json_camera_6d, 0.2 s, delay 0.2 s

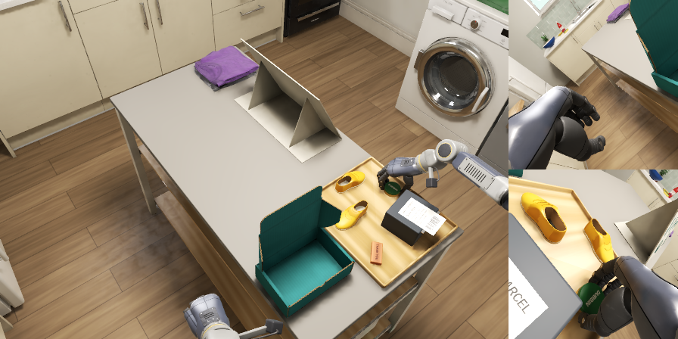R 450 61 1377, 1 65 76, -91 -31 27, 45, tips 15 16 124, 21 77 125, 3 77 125, -13 70 122, -28 72 109. L -87 331 927, -6 52 85, 41 79 -45, 24, tips 15 -27 124, 21 -67 126, 4 -66 125, -12 -67 122, -27 -69 109. Base. Camera 1111, 0 -65 -76
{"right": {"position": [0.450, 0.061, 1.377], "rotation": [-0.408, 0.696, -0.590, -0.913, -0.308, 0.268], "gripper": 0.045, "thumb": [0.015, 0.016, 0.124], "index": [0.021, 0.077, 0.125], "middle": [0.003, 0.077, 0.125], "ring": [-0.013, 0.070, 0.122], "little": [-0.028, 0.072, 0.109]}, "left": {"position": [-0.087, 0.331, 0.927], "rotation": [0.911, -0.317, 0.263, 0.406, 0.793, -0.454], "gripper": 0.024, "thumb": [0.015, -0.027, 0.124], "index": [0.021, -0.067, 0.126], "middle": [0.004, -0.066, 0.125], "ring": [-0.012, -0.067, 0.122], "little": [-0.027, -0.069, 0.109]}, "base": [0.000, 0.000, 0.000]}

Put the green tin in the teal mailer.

{"right": {"position": [0.450, 0.035, 1.347], "rotation": [-0.408, 0.696, -0.590, -0.913, -0.308, 0.269], "gripper": 0.030, "thumb": [0.016, 0.033, 0.121], "index": [0.021, 0.066, 0.124], "middle": [0.004, 0.070, 0.124], "ring": [-0.013, 0.070, 0.122], "little": [-0.028, 0.072, 0.109]}, "left": {"position": [-0.087, 0.331, 0.927], "rotation": [0.911, -0.317, 0.262, 0.406, 0.793, -0.454], "gripper": 0.024, "thumb": [0.015, -0.028, 0.124], "index": [0.021, -0.067, 0.125], "middle": [0.004, -0.066, 0.125], "ring": [-0.012, -0.067, 0.122], "little": [-0.027, -0.069, 0.109]}, "base": [0.000, 0.000, 0.000]}
